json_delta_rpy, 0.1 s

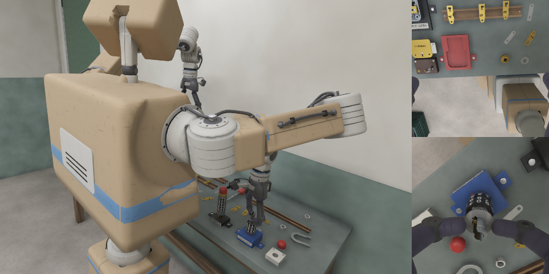R 316 -219 80, 0 0 -100, 61 80 0, 23, tips 0 -21 130, 0 18 130. L 400 205 327, 0 0 -100, 0 -100 0, 126, tips 0 75 146, 0 -74 147. Base. Camera -294 -555 569, 69 65 -32, 70 -71 7

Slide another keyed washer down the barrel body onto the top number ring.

{"right": {"position": {"x": 0.0, "y": 0.1, "z": -3.9}, "grip": 0.06}}
